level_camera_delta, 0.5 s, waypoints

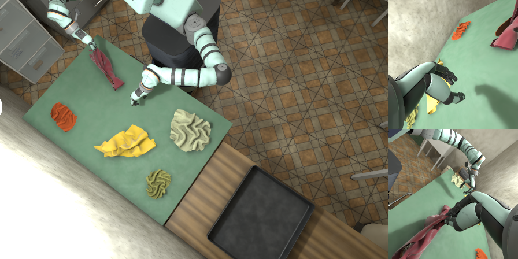R -494 1098 685, 11 99 -9, 77 -14 -62, 0, tips 13 28 103, 18 37 104, 4 34 103. L -273 1156 442, 0 100 0, 83 0 55, 32, tips 13 -17 104, 18 -61 105, 4 -61 105. Base. Camera 1245, -1 97 25, 100 1 0

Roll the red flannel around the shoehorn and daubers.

R492515499501499501500t504530485i497481488m501493495 L486502512500500500510t500507500i500493500m500493500
